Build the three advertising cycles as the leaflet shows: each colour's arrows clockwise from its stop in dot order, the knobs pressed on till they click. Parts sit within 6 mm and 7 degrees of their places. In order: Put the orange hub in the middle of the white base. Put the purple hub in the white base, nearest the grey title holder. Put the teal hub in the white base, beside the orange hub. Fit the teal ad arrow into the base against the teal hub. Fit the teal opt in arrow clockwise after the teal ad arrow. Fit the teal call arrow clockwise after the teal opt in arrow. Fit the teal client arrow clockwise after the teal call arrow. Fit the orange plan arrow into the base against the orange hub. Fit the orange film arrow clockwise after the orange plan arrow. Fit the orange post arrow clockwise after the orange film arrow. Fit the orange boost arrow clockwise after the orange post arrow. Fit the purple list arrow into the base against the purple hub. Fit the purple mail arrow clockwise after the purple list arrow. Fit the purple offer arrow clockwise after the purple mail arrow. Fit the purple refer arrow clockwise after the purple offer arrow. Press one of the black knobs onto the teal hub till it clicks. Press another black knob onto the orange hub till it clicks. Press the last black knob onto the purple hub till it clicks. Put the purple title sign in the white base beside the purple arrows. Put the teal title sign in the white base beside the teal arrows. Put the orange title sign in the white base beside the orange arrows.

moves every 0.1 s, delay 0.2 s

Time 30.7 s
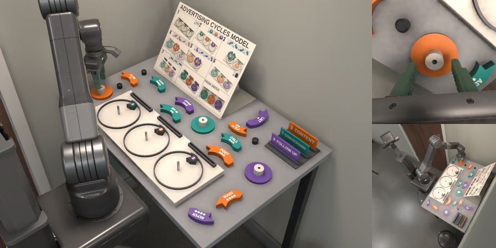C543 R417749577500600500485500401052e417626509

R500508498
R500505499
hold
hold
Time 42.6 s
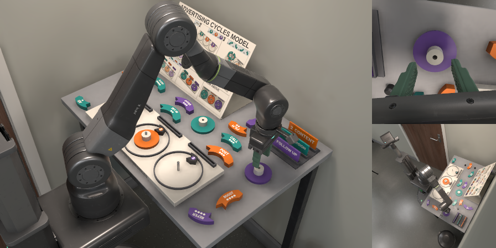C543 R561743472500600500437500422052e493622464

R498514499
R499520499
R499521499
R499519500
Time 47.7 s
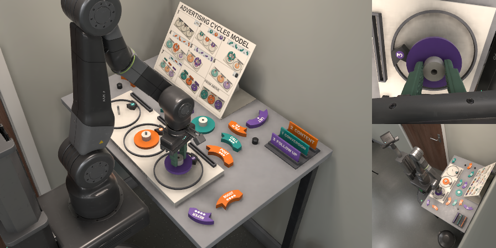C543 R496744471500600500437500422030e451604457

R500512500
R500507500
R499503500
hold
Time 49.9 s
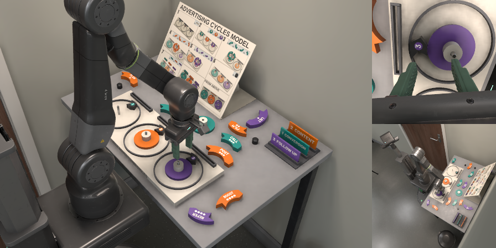C543 R500741482500600500437500422052e453605461

R521500560
R521500559
R521499557
R518501548
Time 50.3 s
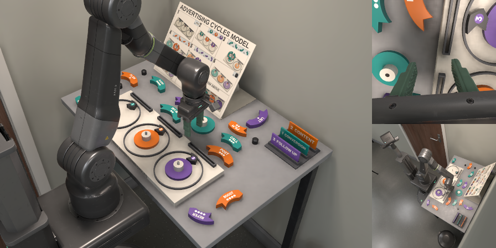C543 R509741507500600499437499422052e461610475

R512505534
R506505518
R502502506
hold
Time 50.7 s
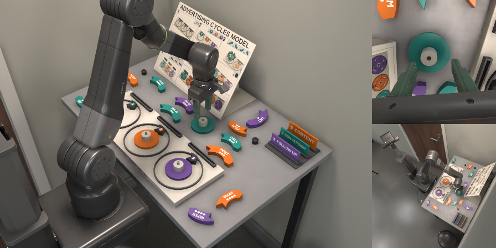C543 R516742528500600499437499422052e466617487

hold
hold
hold
R499499499
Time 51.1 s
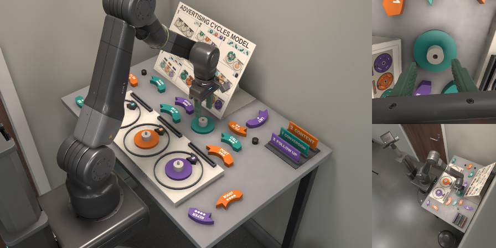C543 R517743529500600500437500422052e467618489

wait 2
R499507498
R499515497
R499521497
R500522498
R499519499
R499514499
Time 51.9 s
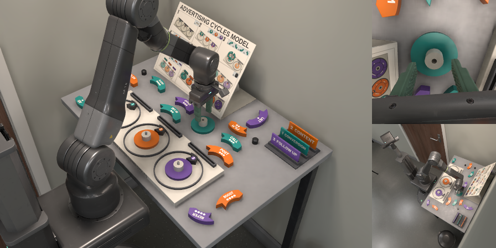C543 R517749529500600500437500422052e469620491

R499508499
R500504499
hold
hold
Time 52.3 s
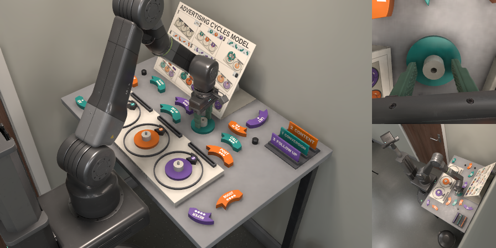C543 R517755529500600500437500422052e472623495

R499499499500500500460
R499499499500500500460
R499500500500500500460
R500500500
R500500499500500500460
R500499499501500500490
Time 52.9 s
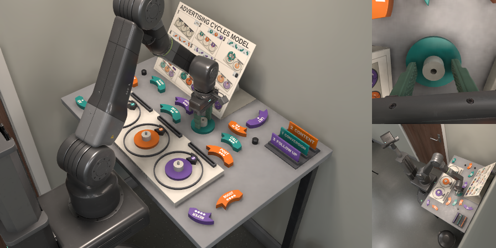C543 R517756529500600500437500422044e472623495

R499499499501500500490
R499499499500500500490
hold
hold
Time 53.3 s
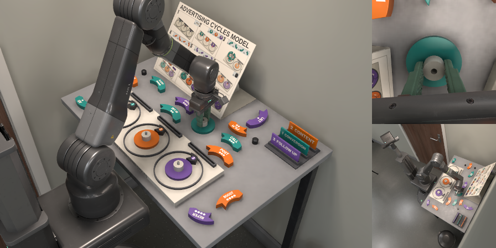C543 R517756529500600500437500422030e472623495

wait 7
R500490499
R498479499
R491465500
R480459502
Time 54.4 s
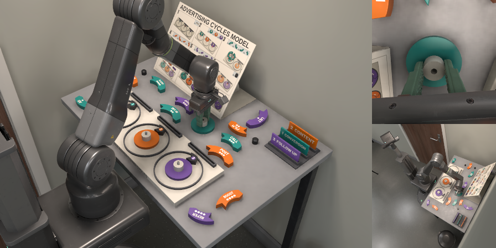C543 R517755529500600500437500422030e471623494

R464466504
R450479506
R443491507
R441497507
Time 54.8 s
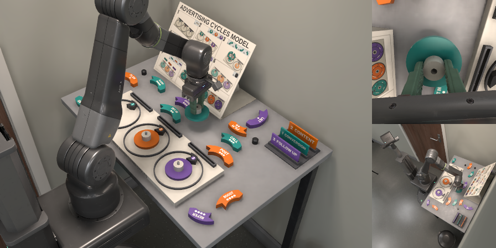C543 R508740530500600500437500422030e461615486

R440500506
R440500506
R440500506
R440500507
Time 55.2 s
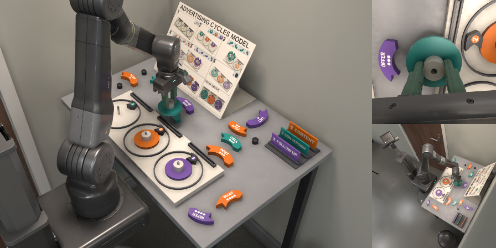C543 R484738533501600500437500422030e448610482

R441500507
R443500507
R451500506
R460500504
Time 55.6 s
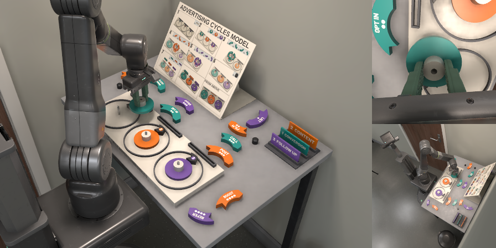C543 R458738536501600500437500422030e437608480

R473501502
R484502501
R493501501
R498500500
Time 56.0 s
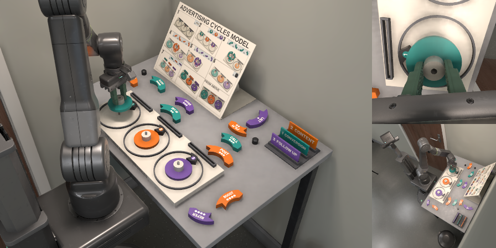C543 R441738538500600500437500422030e430608479

hold
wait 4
R501499500
hold
hold
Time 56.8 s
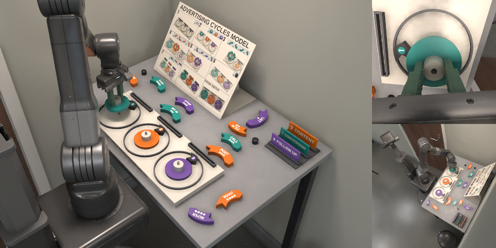C543 R439738538500600500437500422030e429608480

R501500499
hold
R501500499
R501502499
R501505499
R501508499
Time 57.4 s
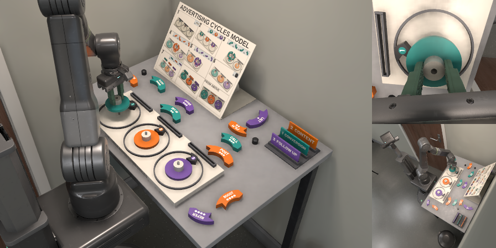C543 R439738539500600500437500422030e429609480

R500512499
R500515499
R500517500
R501517499
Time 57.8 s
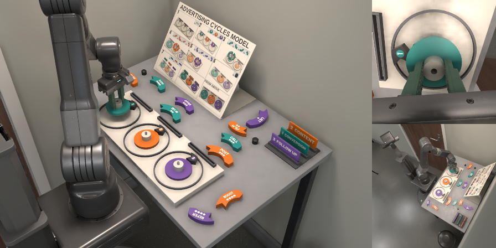C543 R439743538500600500437500422030e429610483

R501514499
R500509499
R500505499
hold
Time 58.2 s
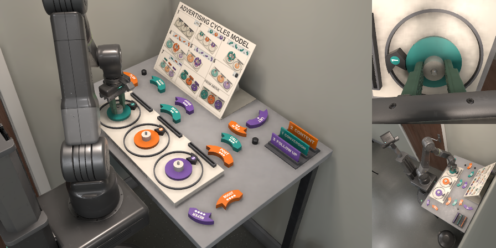C543 R439750539500600500437500422030e429613490

hold
R501500499500500500518
hold
hold
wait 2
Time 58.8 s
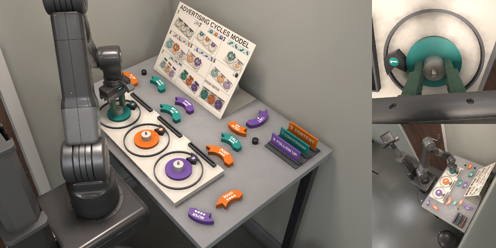C543 R439750539500600500437500422030e428613491

hold
R500498499
R500490499
R500482499
R500482499
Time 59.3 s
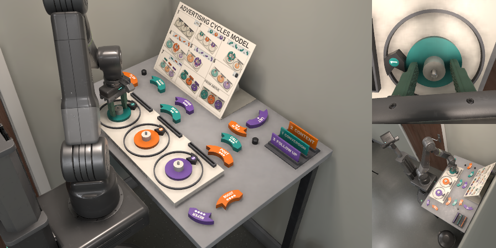C543 R440750539500600500437500422048e428613491

R499489500500500500497
R493495503500501500500
R484498507500502500497
R470500515500504500500
